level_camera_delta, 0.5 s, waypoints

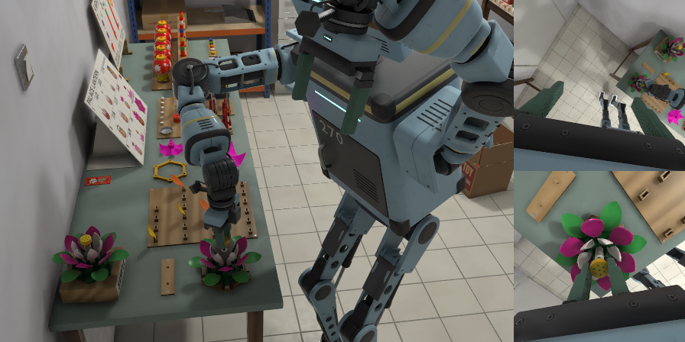R -88 969 1034, 0 100 0, 38 0 92, 26. L 98 396 705, -18 98 -11, -52 0 85, 110. Base. Camera 1084, 0 59 81, 100 0 0

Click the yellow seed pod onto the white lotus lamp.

R500512500500500499474 L500500500 B500500500
